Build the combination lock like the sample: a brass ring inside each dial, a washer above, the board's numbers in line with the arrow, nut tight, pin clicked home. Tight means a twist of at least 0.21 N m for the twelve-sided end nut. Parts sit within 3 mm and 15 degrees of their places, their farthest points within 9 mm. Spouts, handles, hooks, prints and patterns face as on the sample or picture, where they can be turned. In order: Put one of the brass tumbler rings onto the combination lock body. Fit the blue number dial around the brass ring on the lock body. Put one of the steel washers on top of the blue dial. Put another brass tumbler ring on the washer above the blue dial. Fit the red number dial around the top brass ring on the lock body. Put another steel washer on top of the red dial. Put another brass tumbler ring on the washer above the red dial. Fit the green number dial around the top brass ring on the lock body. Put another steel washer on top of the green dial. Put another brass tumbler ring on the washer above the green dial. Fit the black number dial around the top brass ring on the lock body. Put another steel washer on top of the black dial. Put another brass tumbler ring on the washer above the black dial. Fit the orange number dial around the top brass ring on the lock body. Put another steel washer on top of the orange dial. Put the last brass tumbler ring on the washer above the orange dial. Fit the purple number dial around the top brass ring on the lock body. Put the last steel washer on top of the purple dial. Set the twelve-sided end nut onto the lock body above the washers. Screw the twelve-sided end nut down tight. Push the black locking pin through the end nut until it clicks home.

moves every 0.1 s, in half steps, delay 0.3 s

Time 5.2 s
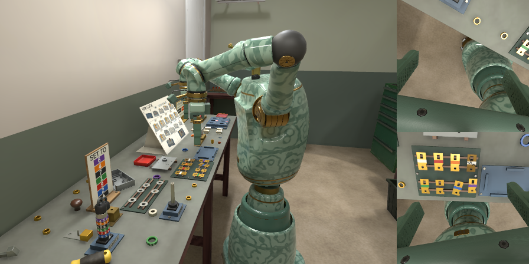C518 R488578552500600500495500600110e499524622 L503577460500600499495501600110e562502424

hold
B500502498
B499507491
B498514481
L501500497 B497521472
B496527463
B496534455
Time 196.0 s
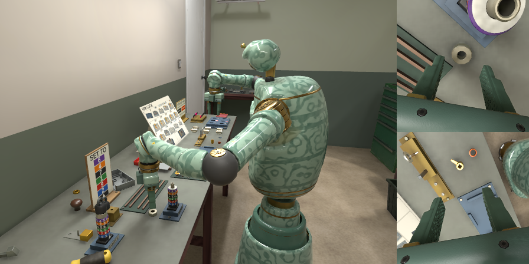C518 R527597630500600500589500453050e594550653 L463631444500600500514500401048e519574396

L501540502501500502500
L500522500
hold
hold
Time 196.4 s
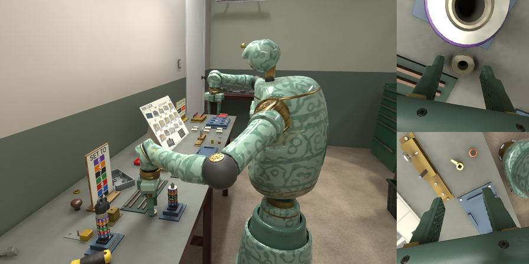C518 R527597630500600500589499454050e594550653 L464640444500600500499500400048e519578398

hold
L502498499500500500460
L502498499500500500460
L500498500500500500464
hold
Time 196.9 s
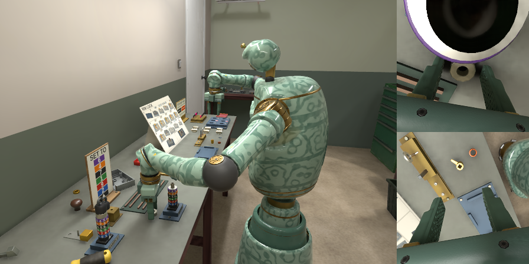C518 R527597630500600500589500454050e594550653 L464642444500600500498500400036e519579398

L500486500
L502464499
L503452501500482500500
L502456499500454500500
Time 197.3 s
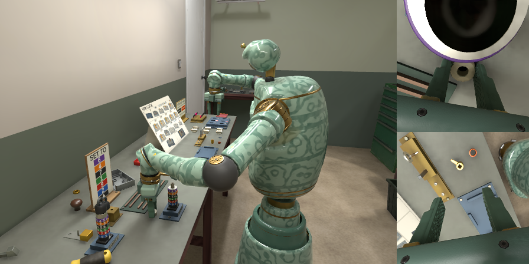C518 R527597630500600500589499454050e594550653 L464642444500600500498500400030e519578398

L500464500499432498500
L500468500499424498500
L500468500499422498500
L500468500500422500500
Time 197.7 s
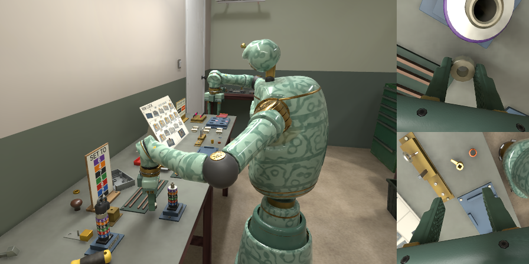C518 R527597630500600500589500454050e594550653 L464634444499600500520500402030e519575396

L500468500500422500500
L502470499500422500500
L502468499499422498500
L503468501499422498500
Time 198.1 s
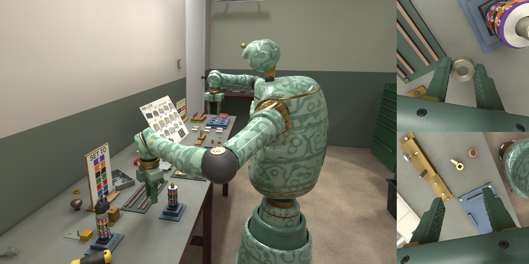C518 R527597630500600500589500454050e594550653 L464626444500600500573500432030e518571396

L501468502500422500500
L500468500500422500500
L502468499500422500500
L503468501499422498500
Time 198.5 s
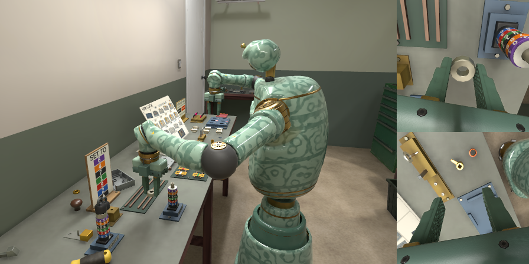C518 R527597630500600500589499454050e594550653 L464620444500600500598500482030e518568396

L507470502499422498500
L509470501500422500500
L513472501500422500500
L519474504499422498500
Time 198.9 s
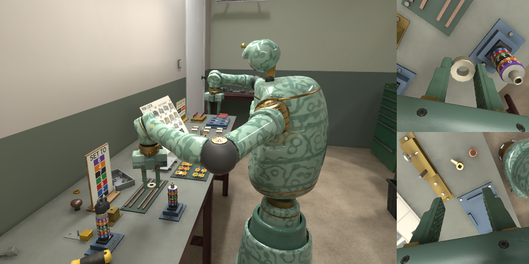C518 R527597630500600500589499454050e594550653 L464614445500600500593500537030e517564395

L520476503499422498500
L523478504500422500500
L525480503500422500500
L527482505502422499500
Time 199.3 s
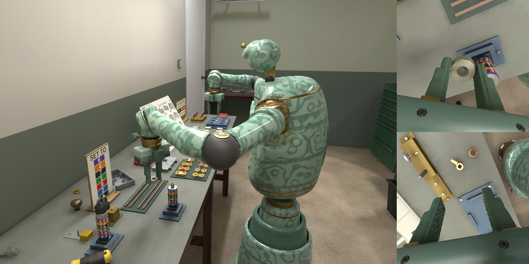C518 R527597630500600500589500454050e594550653 L467609445500600500565500576030e519561394

L527484505501422497500
L527484505499420498500
L527486505499420498500
L527486505500422500500
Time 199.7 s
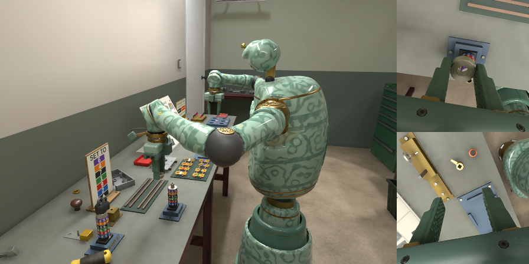C518 R527597630500600500589499454050e594550653 L473605446500600500507500600030e521558392

L527486505500422500500
L527484505499422498500
L521488505499440498500
L511492502500470500500
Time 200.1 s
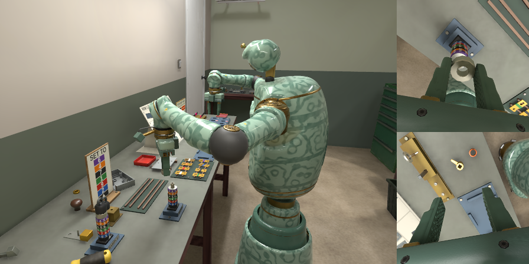C518 R527597630500600500589499454050e594550653 L478602447499600500459500591030e524556391

hold
hold
L500500500
hold
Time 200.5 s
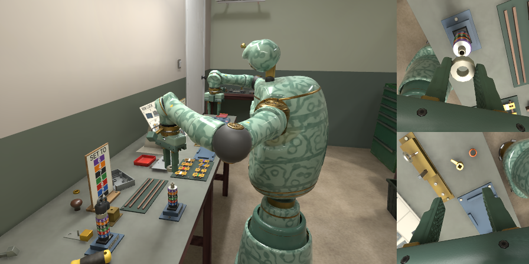C518 R527597630500600500589500454050e594550653 L481600447500600500431500572030e525555390

hold
L499500498
hold
L500500500
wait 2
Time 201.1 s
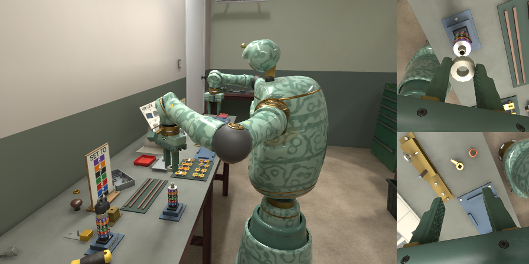C518 R527597630500600500589500454050e594550653 L481601447500600500431500572030e525555390

L503522501
L505544502
L504552500
L502546499
L500536500
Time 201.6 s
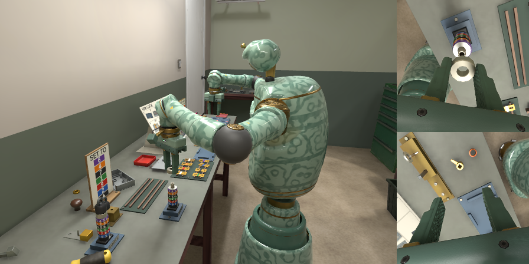C518 R527597630500600500589499454050e594550653 L481607448500600500431500572030e525557390

L501526502
L503522501
L502518499500498500500
L502512499
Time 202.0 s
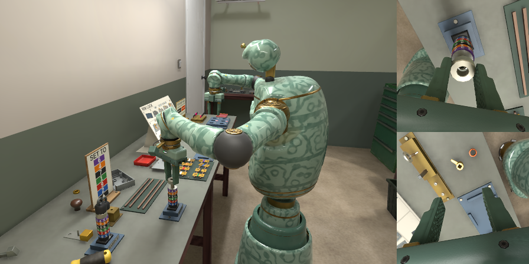C518 R527597630500600500589500454050e594550653 L481613448500600500431500572030e525559390

L500504500
hold
hold
L500502500502544499500e500494500
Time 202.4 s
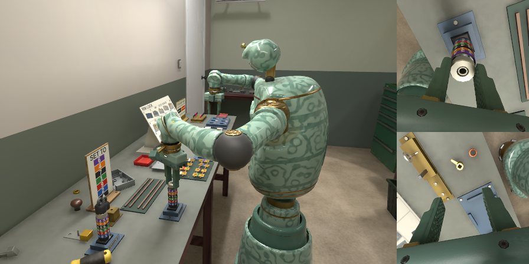C518 R527597630500600499589500454050e594550653 L482616448500600500430500572030e525559390

L500502500502586499500
L500502500501606502500
L500502500501610502500
L500502500502610499500
L500502500502610499500
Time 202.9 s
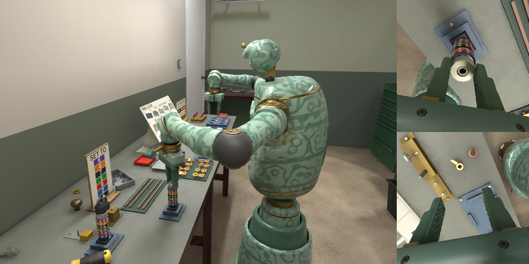C518 R527597630500600500589500454050e594550653 L482616448500600500462500592030e525559390

L500502500503610501500
L500502500503610501500
L500502500503610501500
L500502500500610500500
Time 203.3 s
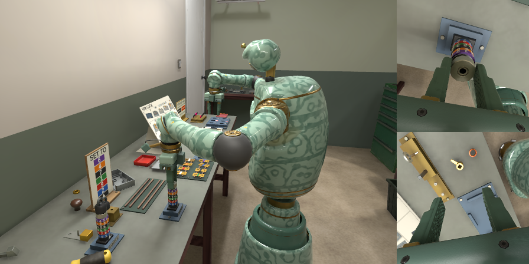C518 R527597630500600500589500454050e594550653 L482616448500600500547500588030e525560390

L502502499500608500500
L500502500500608500500
L502502499503610501500
L499502498502610499500
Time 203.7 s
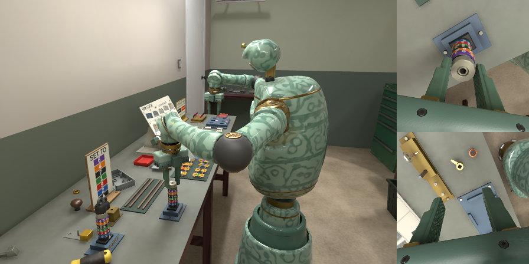C518 R527597630500600500589500454050e594550653 L482616448500600500592500539030e525561390

L499502498500610500500
L500502500501610502500e500498500
L500502500501610502500
L499502498501610502500
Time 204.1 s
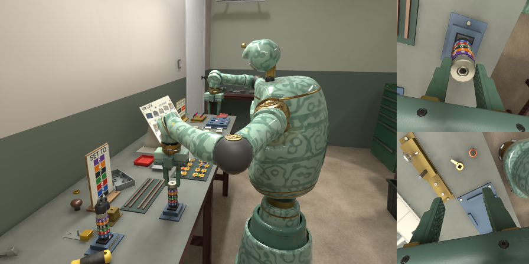C518 R527596630500600500589500453050e594550653 L482616448500600500593500464030e525563390

L499502498502610499500
L500502500503608501500
L500502500501608502500
L500502500501610502500
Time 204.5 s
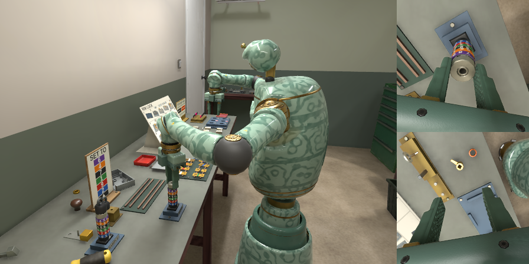C518 R527597630500600499589500454050e594550653 L482616448500600500532500405030e525563390

L500502500502610499500
L500502500502610499500
L500502500503610501500
L500502500503610501500
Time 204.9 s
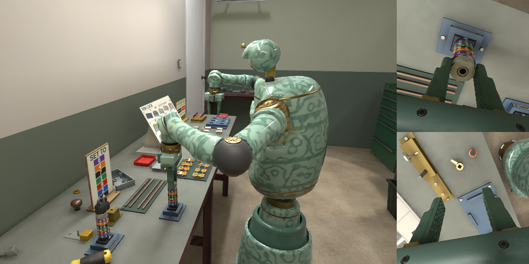C518 R527597630500600499589500453050e594550653 L482616448500600499457500410030e525564390

L500502500502610499500
L500502500502604499500
L500502500502566499500
L500502500502528499500
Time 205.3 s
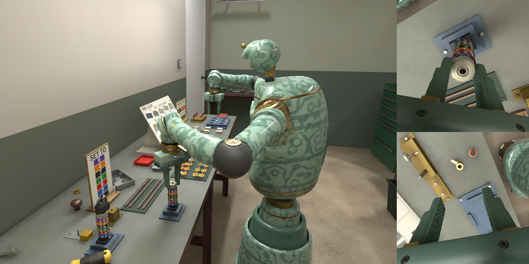C518 R527597630500600500589500454050e594550653 L482616448500600500410500456030e525566390

L501502502500506500500
hold
hold
L500502500502500499511
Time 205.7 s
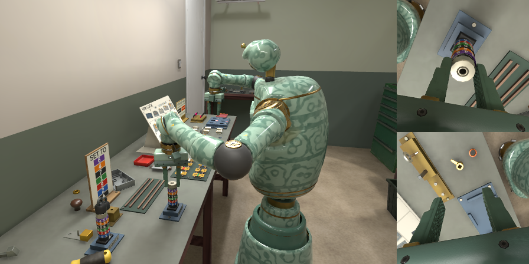C518 R527597630500600500589500454050e594550653 L482616448500600500400500494030e525566390

hold
hold
hold
L502498499500492500500
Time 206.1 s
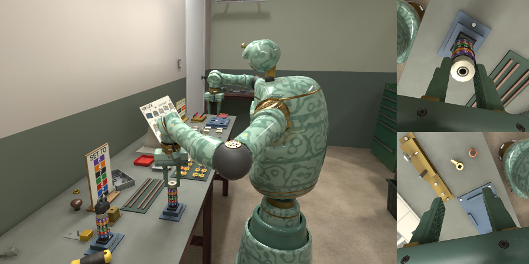C518 R527597630500600500589500454050e594550653 L482616448500600500400500494041e525566390

L502498499500454500500e500490500
L502498499500414500500
L502498499500390500500
L502498499499386498500
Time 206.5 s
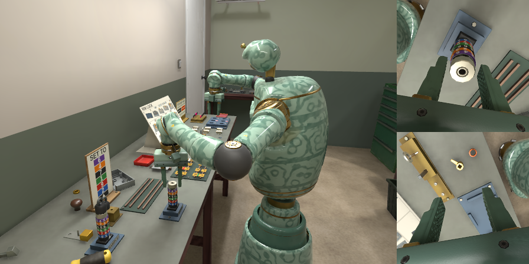C518 R527596630500600500589500454050e594550653 L482616448500600500401500489041e526566390

L500498500499386498500
L500500500497386499500
L500500500498384501500
L500498500500384500500
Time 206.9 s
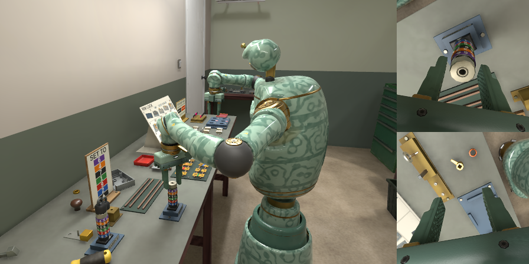C518 R527597630500600500589500453050e594550653 L482616448500600500436500423041e526564390

L502498499500386500500
L502500499499386498500
L500500500499384498500
L500500500499384498500
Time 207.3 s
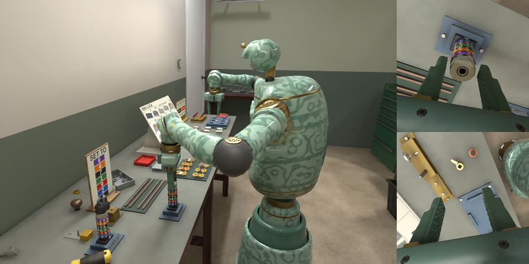C518 R527597630500600500589500454050e594550653 L482616448500600500523500403041e526563390

L500498500498386501500
L500498500498386501500e498490501
L502500499499386498500
L502500499499384498500
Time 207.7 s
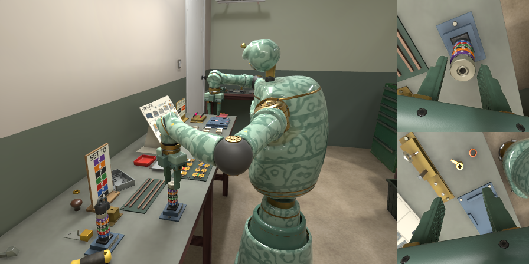C518 R527597630500600500589500454050e594550653 L482616448500600500587500451041e526563390

L502500499499384498500
L500498500500386500500
L500498500500386500500
L501500502500386500500
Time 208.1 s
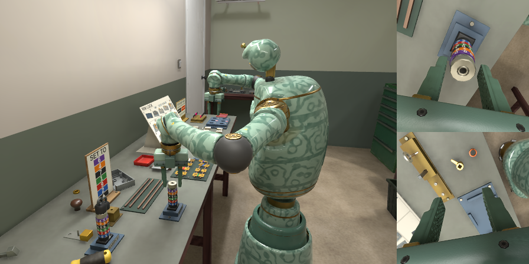C518 R527597630500600500589500453050e594550653 L482616448500600500598500521041e525561390

L501500502499386498500
L502500499499384498500
L502498499499384498500
L502498499500386500500
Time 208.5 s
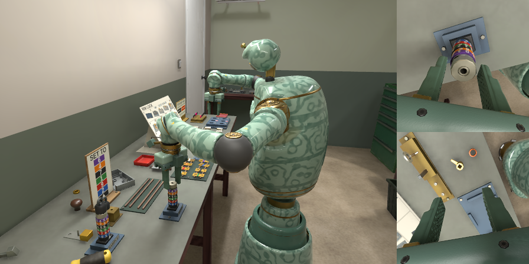C518 R527597630500600500589500454050e594550653 L482616448500600500552500585041e525561390

L500498500500386500500e500488500
L500500500499386498500
L500498500499386498500
L502500499499392498500
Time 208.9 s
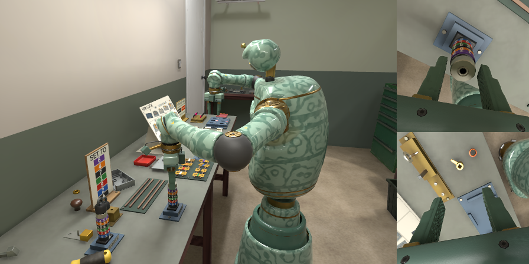C518 R527596630500600500589500454050e594550653 L482616448500600500463500593041e526559390

L502500499498430501500
L502500499498472501500
hold
L500498500
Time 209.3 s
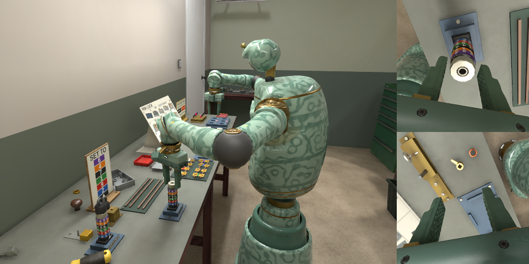C518 R527597630500600500589499454050e594550653 L482616448501600500413500550041e525558390

hold
hold
hold
hold
L502498499
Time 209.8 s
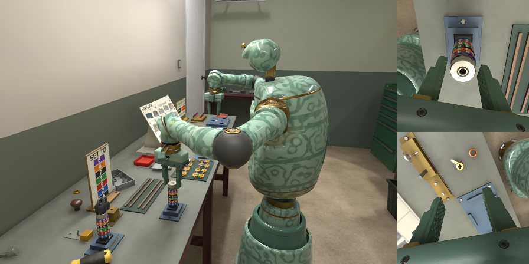C518 R527597630500600500589500454050e594550653 L482616448500600500411500545041e525558390

hold
hold
hold
L500500500500500500460
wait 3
L502500499503524501500
L502500499503568501500
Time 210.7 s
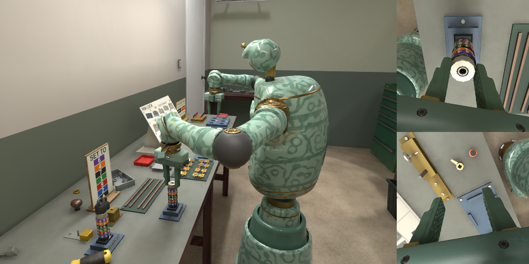C518 R527597630500600500589500454050e594550653 L482616448500600499411500545030e525558390

L500500500501602502500
L500500500500614500500
L500500500500614500500
L502500499503614501500
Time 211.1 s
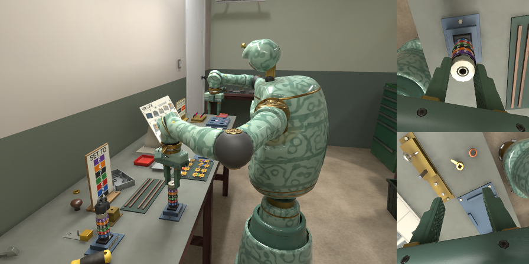C518 R527597630500600500589500454050e594550653 L482616448500600500436500577030e526559390

L502500499503616501500
L502500499502616499500
L501500502500616500500
L501500502500614500500
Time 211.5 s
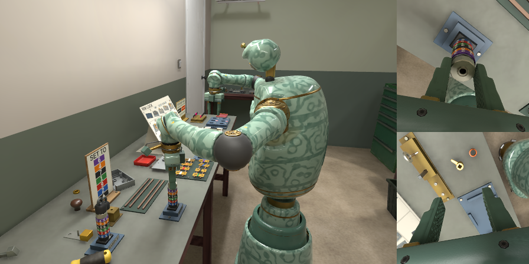C518 R527597630500600500589499454050e594550653 L482616447500600500503500600030e526560389

L503500501502614499500e500500500
L502500499502614499500
L502500499502616499500
L502500499502616499500
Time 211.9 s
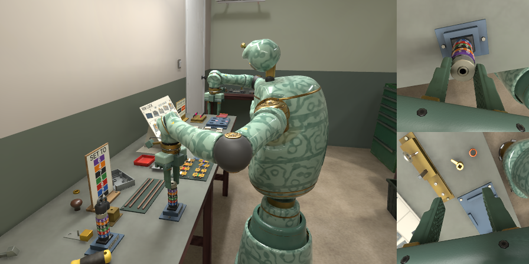C518 R527596630500600500589500454050e594550653 L482616448500600499582501558030e525561390

L502500499502614499500
L502502499500614500500
L502502499500616500500
L502502499500616500500
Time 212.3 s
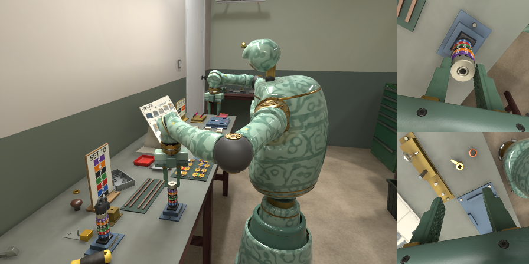C518 R527597630500600500589499453050e594550653 L482616448500600500599500490030e526562390

L502502499500614500500
L502502499500614500500e498500501
L502502499500616500500
L502502499500616500500
